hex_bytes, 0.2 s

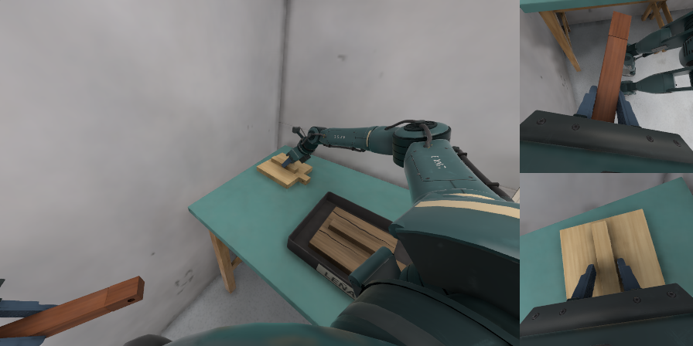R 129 437 666, -39 83 40, 72 0 69, 40. L -368 378 79, 52 83 21, 38 0 -92, 34. Base. Head -31 37. Camera 493, 0 60 80, 100 0 0

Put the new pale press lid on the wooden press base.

80C80488C800800800A35800800800800800800CAF800800800800800
